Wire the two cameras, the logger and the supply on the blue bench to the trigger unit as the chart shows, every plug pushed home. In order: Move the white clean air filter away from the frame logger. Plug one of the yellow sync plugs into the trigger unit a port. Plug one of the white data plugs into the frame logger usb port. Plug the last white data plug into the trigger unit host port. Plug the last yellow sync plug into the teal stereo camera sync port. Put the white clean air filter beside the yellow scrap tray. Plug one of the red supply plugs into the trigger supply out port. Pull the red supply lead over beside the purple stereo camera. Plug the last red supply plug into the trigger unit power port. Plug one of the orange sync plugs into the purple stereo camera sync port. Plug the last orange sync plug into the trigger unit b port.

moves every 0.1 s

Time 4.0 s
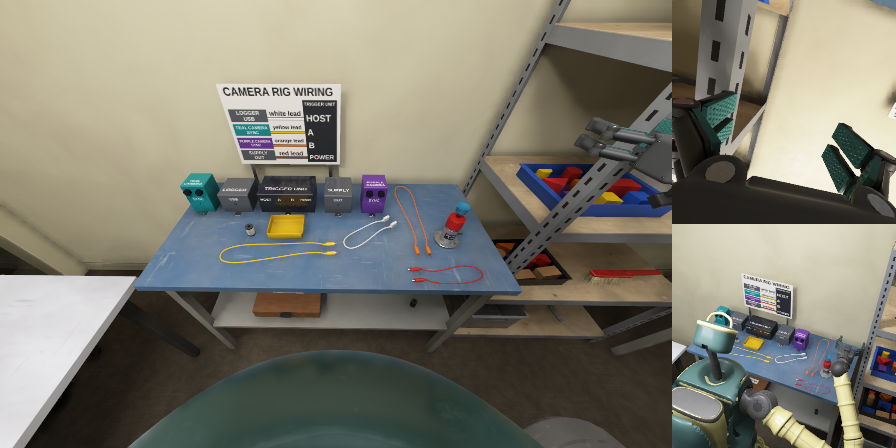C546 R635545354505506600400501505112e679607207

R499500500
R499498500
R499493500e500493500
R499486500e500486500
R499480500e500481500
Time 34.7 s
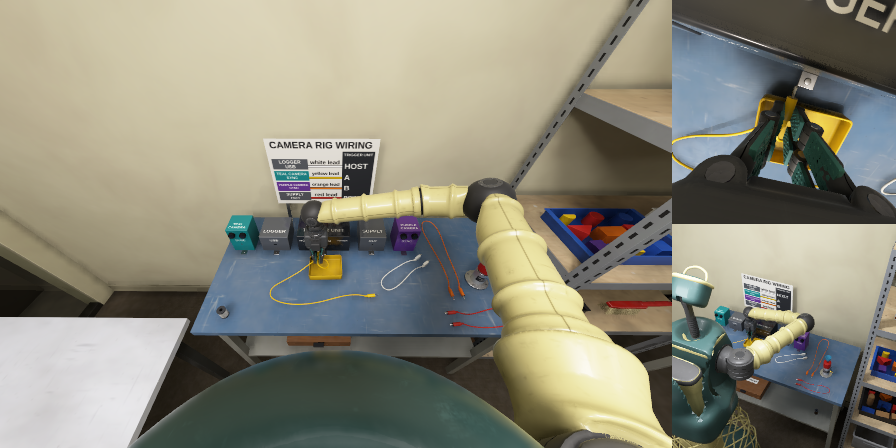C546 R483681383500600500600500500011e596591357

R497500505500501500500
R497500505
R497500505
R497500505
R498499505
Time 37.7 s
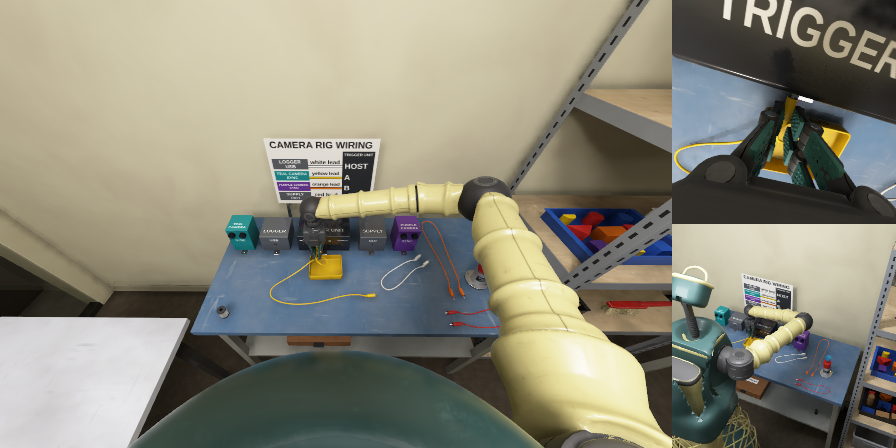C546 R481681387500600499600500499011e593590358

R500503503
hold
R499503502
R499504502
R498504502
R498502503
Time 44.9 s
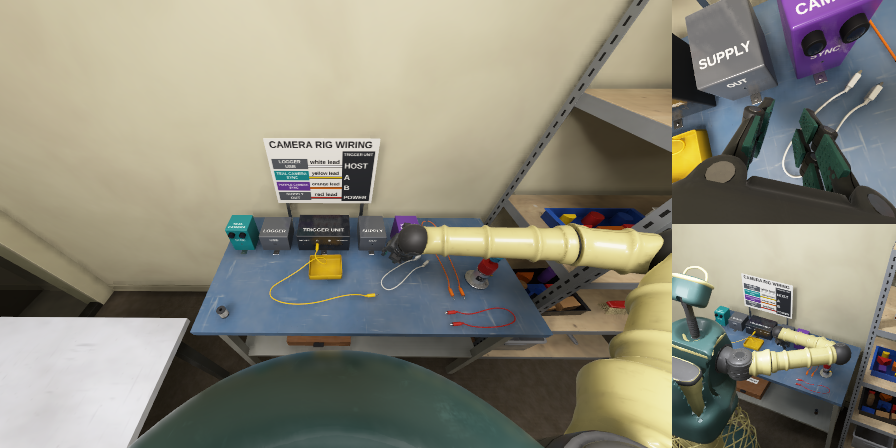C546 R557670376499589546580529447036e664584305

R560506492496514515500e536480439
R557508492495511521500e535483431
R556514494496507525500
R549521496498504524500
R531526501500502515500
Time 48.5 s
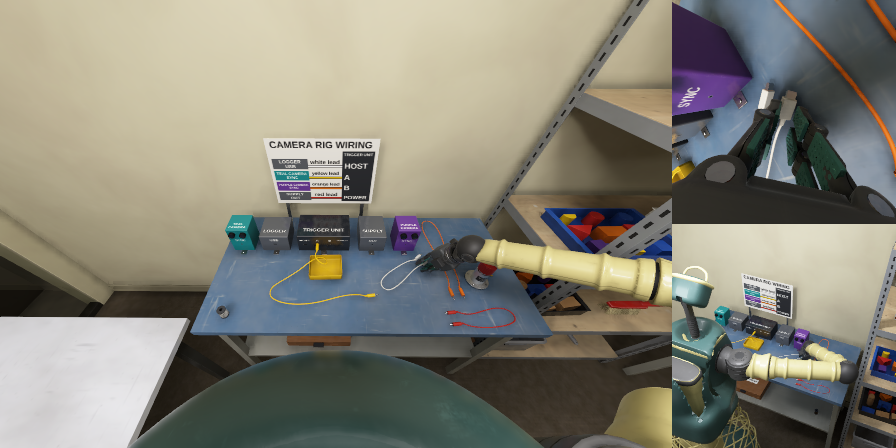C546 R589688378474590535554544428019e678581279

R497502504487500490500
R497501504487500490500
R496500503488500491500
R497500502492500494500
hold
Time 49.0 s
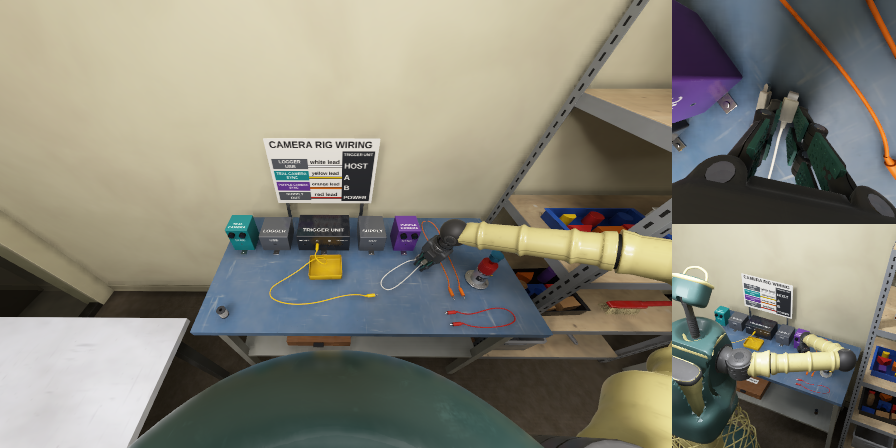C546 R588689379488598516559520422019e671578294

hold
hold
hold
hold
R499499500
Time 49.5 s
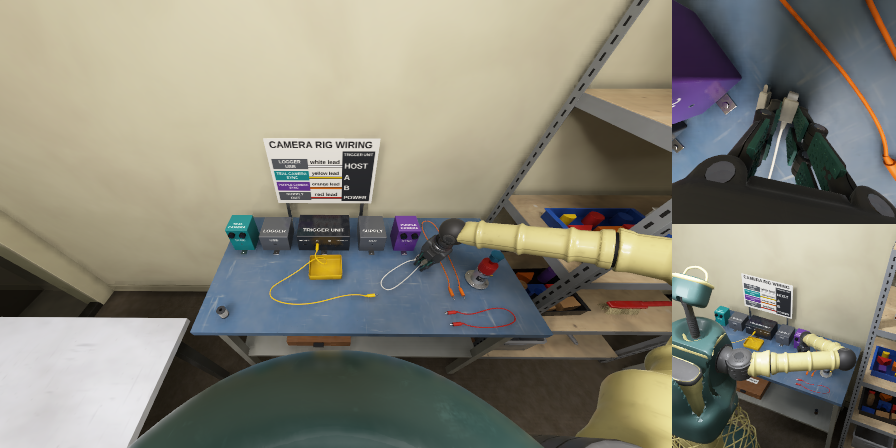C546 R588689379489598515559519422019e671577295

R499499500
hold
hold
R499499500500500500497
R499499500500500500507
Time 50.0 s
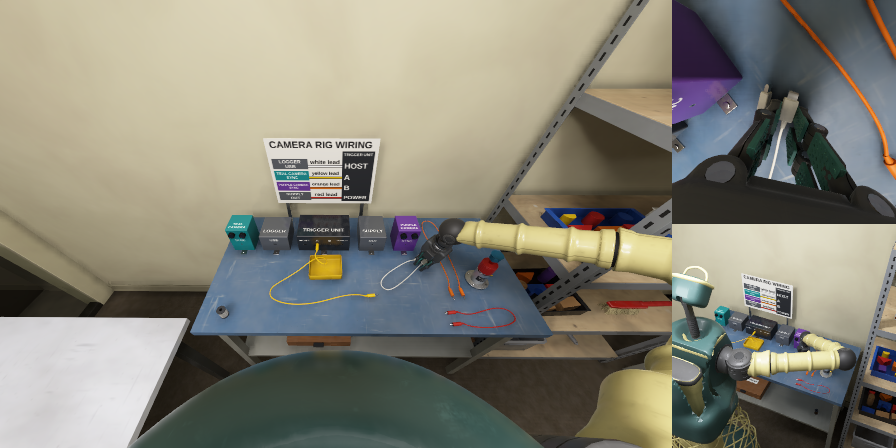C546 R588689379488598515559519422018e671577295

R499500500499500499500
R498501501494500495500
R498502503489500491500
R497503503489500492500e482499528
R498504501492500494500
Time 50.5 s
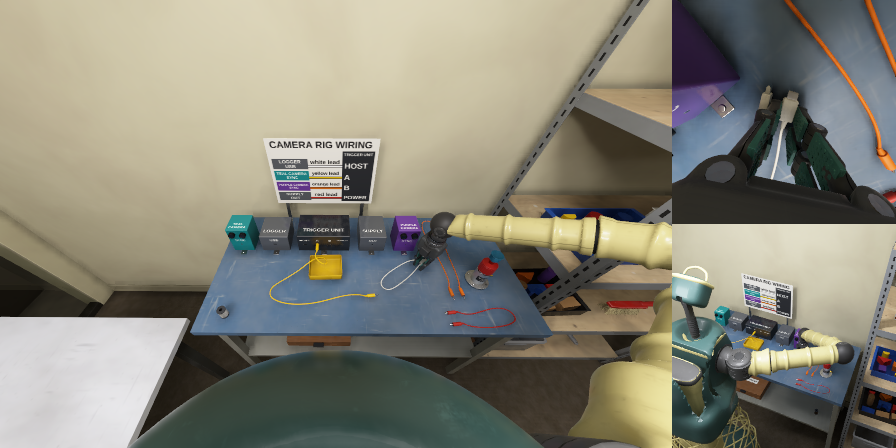C546 R587689380498600503560504420018e666576304

hold
R500502499
hold
hold
R500502499499500500490
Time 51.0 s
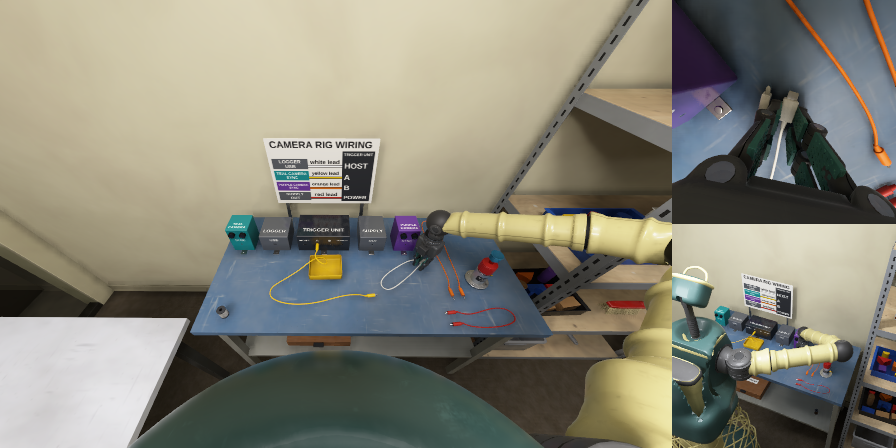C546 R587690380500600500560500420018e664576306

hold
hold
hold
R499494499
R498479499
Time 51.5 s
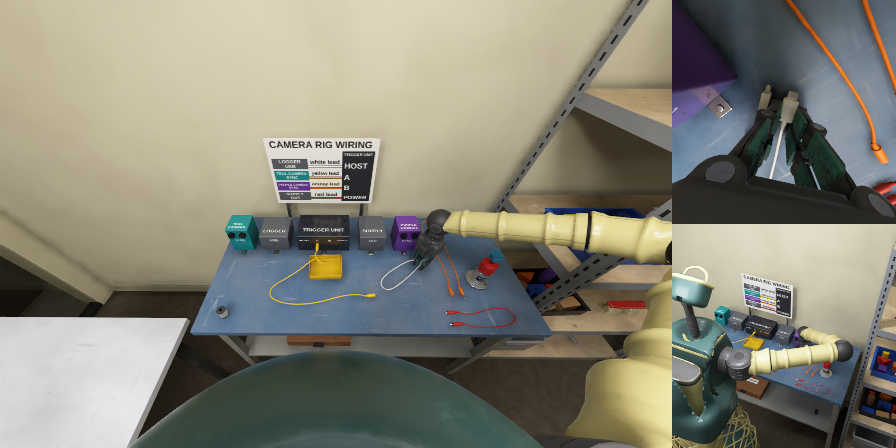C546 R587688380500600500560500420017e664575306

R490464497504500499500e506487491
R477456492511498498500e507488488
R465460487519496497500e505491490
R454471484524495497500e502497497
R447481482524493498500e496502508
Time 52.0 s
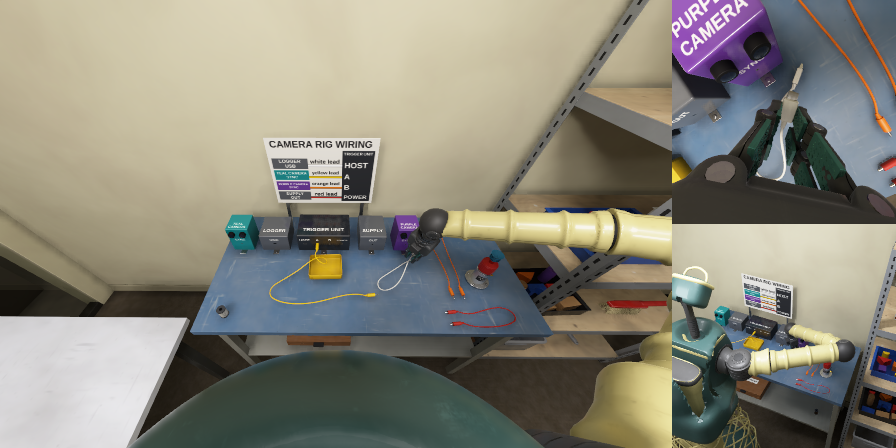C546 R570669374504595530565520427017e666571302

R443491480521491500500
R442495479515489501500
R442495478506488501500
R442495479501488501500
R442496481499489501500e467501539
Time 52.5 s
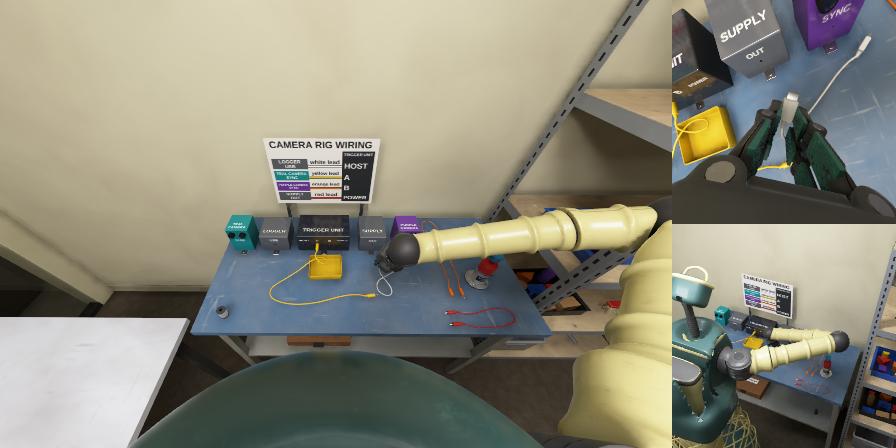C546 R539665363495589546578532446017e656572317

R441497483499488501500e464505539
R442498487499488501500e460502539
R440498491500488502500e455501539
R439498494500489502500e454502537
R439499496500489501500e451503536
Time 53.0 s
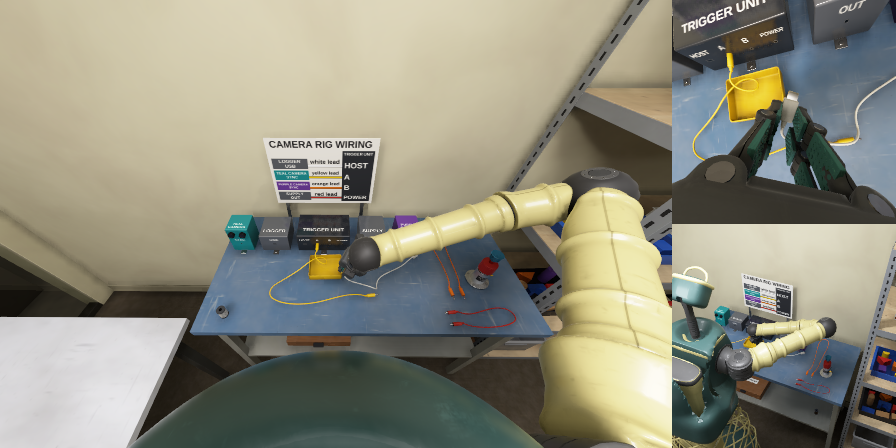C546 R507663358484589543587533463017e632572339

R440500499501488501500e449503532
R440499500501488501500e449502529
R440501500501489501500
R440499502501489501500
R440501503502489501500
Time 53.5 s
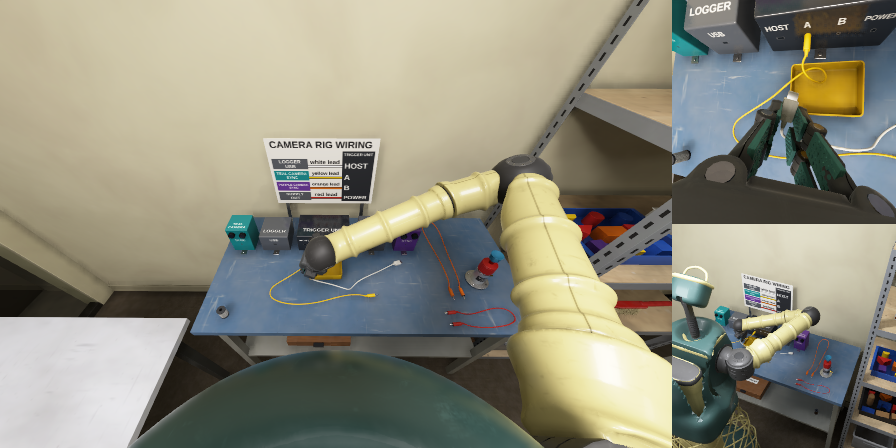C546 R474664358475588540593534483017e604574355

R440502508500489499500
R443503515497489496500
R449506524492490491500
R456509532486492486500
R462513537481493483500e447520507
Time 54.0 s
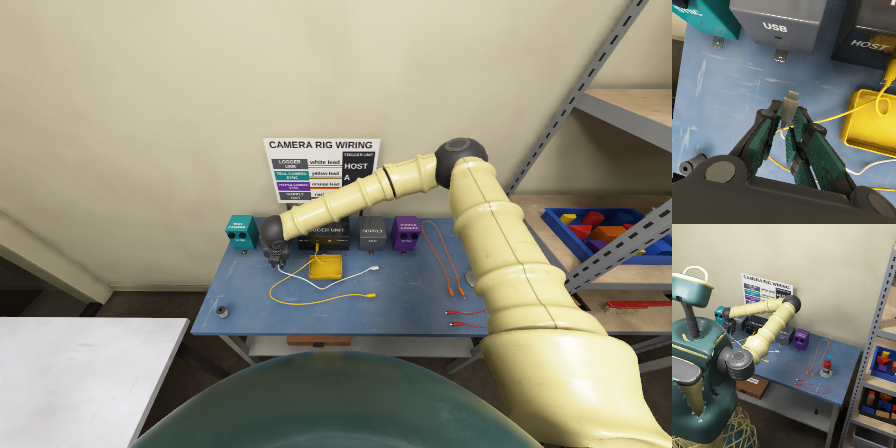C546 R446668370484596521599517496017e571568363

R470519540481495484500e451537504
R480527537484497487500e453530501
R489525528492498493500e469520499
R496520516498499497500e485515499
R501510508501500499500
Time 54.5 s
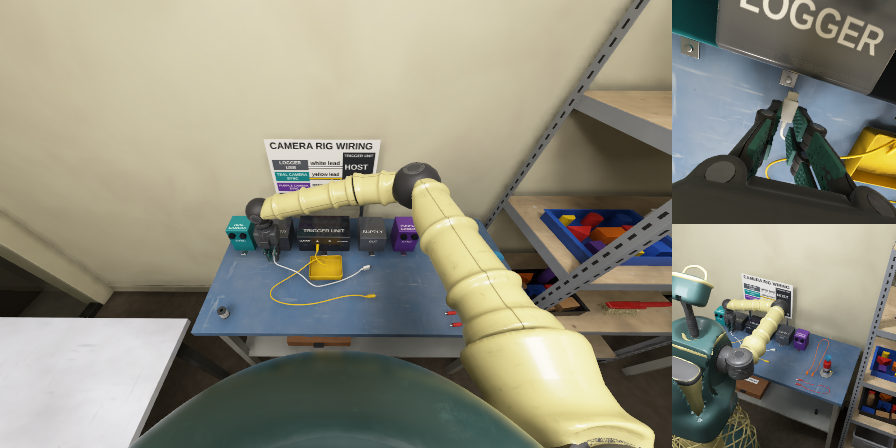C546 R438680385500600500600500499017e551583364

R502504502
hold
hold
hold
hold
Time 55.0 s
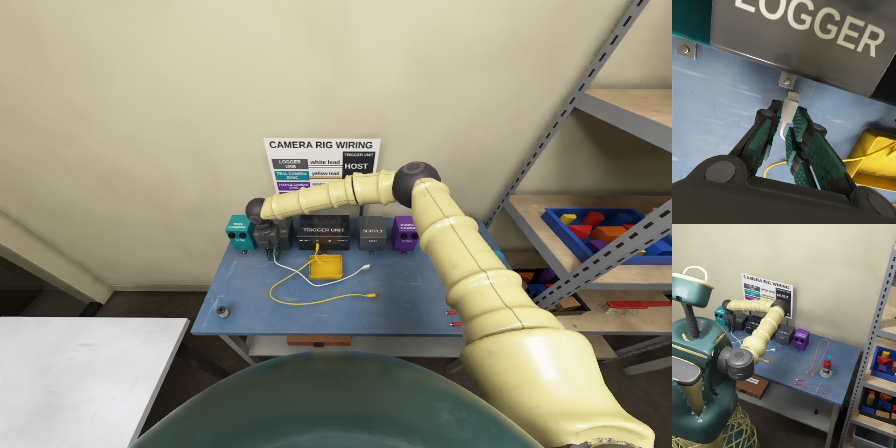C546 R439680385500600501600500499017e551583364

R501500500
hold
hold
hold
R499500501
R497500503
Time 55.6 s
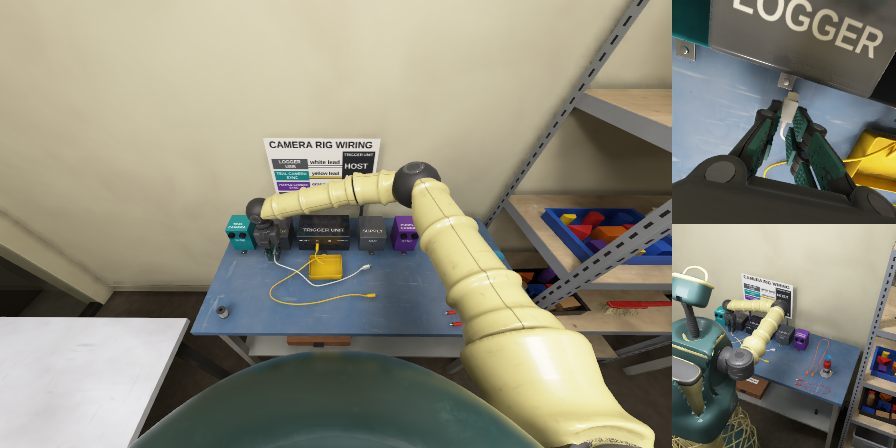C546 R438680385500600501600500499017e551583364

R496499503
R496499503
R496499504500501500500
R496500504
R497500505
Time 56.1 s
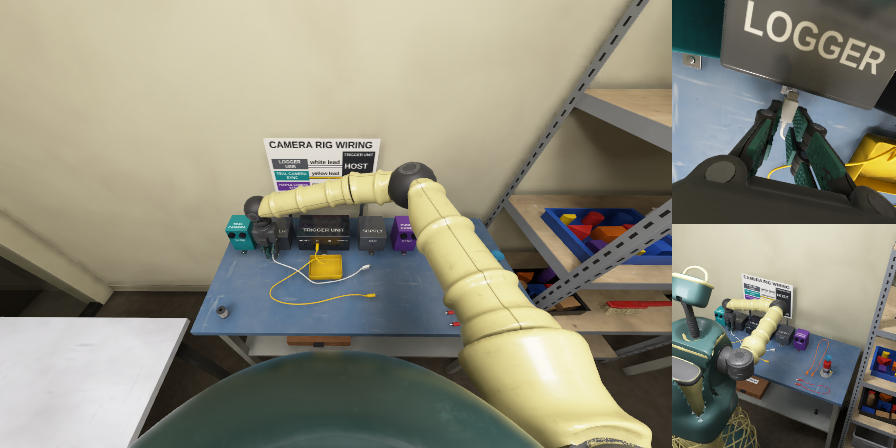C546 R436680387500600500600500498017e548583364

R499500505
R500499505
R500499505
R500499506
R500501506
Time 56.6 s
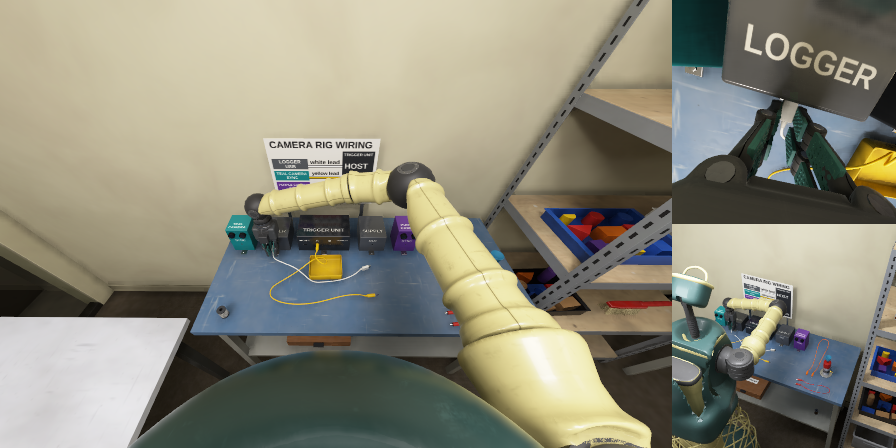C546 R436680390500600500600500499017e547583364

R500501507e500506500
R501501508e500506500
R501501509e499503500
R501501510e498500500
Re499498500
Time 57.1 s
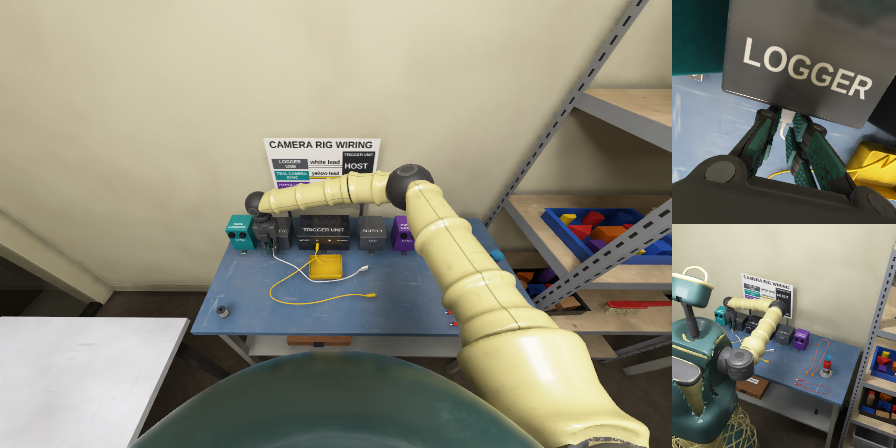C545 R436680392500600499600500499017e547585364

hold
hold
R501501506
R501500502
R501500498
hold
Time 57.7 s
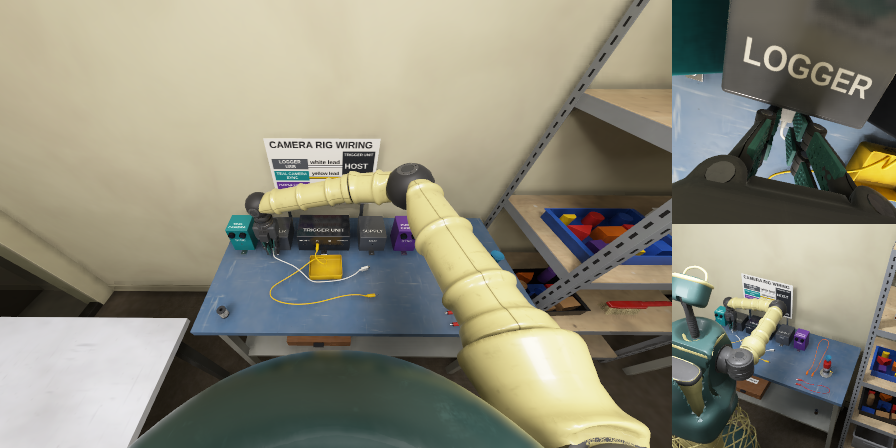C546 R436680391500600501600500499017e547584363

hold
hold
R500499499500500500500
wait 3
R500500500
hold
hold
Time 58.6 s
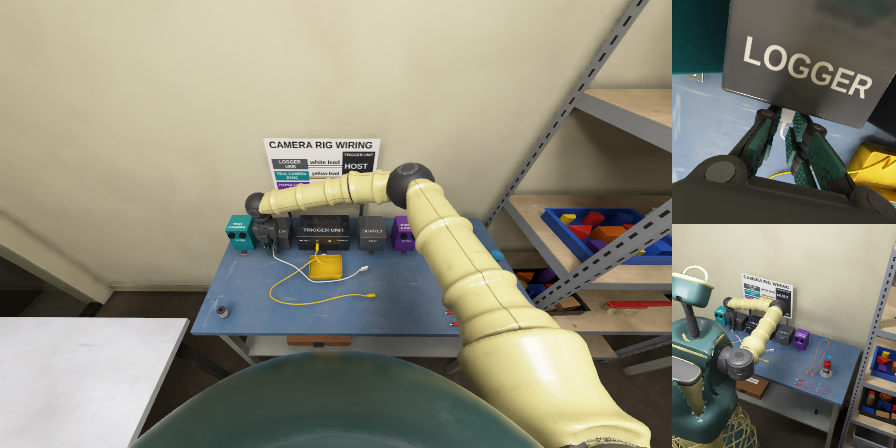C546 R436680391500600501600500499017e547584364

hold
R500500499500500500519
hold
hold
R500499500
R501497498
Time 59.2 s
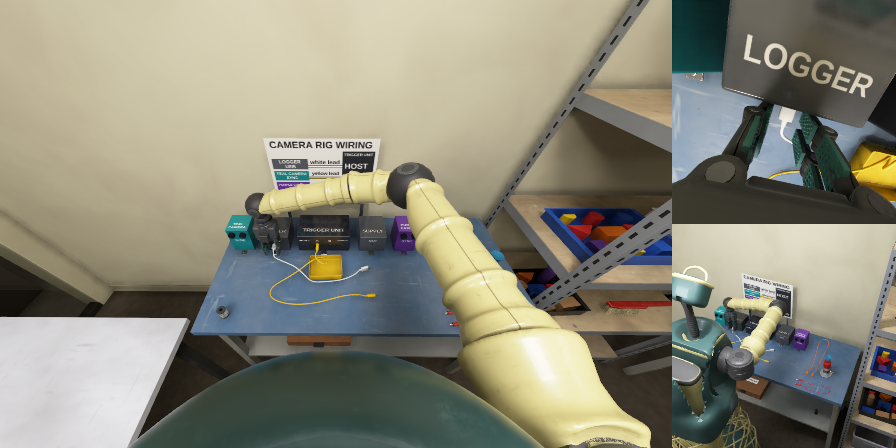C546 R436680391500600501600500499036e547584364

R507488490
R517480483502502501500e524485502
R534479481509506506500e550478501
R546483483515510512500
R550487486518515516500e575483493
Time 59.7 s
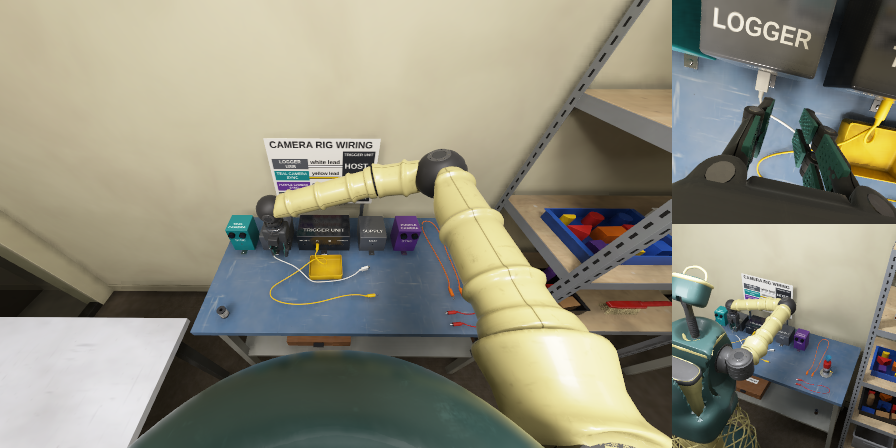C546 R449671384491599515599510491036e567574364

R548493487518518517500
R550495488514521517500e572513485
R554496487509524516500
R559498487503526513500e568525476
R560499487497525510500
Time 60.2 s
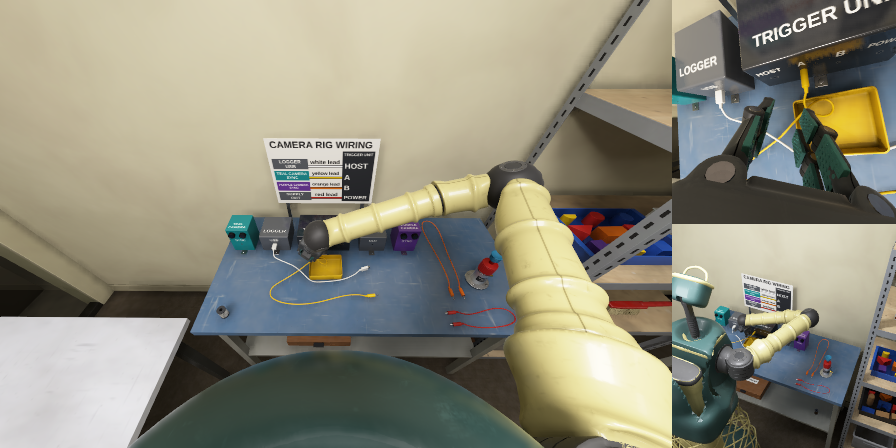C546 R478668377477587543581542458036e605580354

R560503487494526507500
R560505487494526506500
R560507486495526507500e552517466
R561510487496526508500e554521460
R559517489499522509500
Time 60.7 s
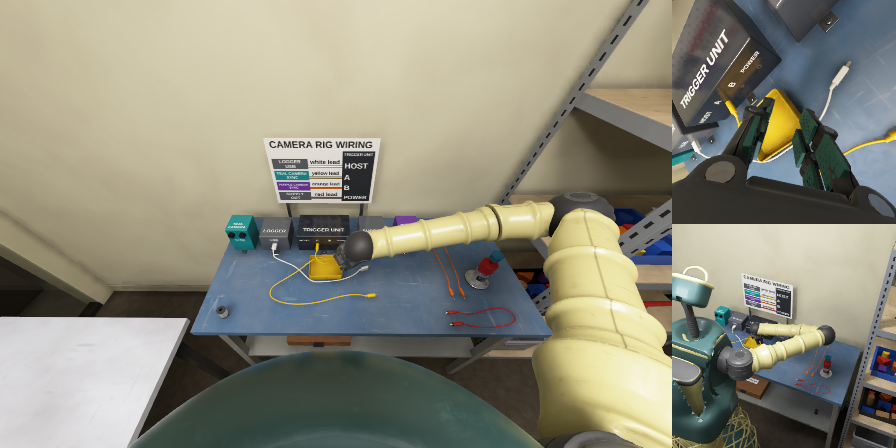C546 R511670369484588545544547424036e636588336

R551523493503516509500
R532527497503509506500e531533463
R514526502e516533477
R505517502e504518491
Re500505498
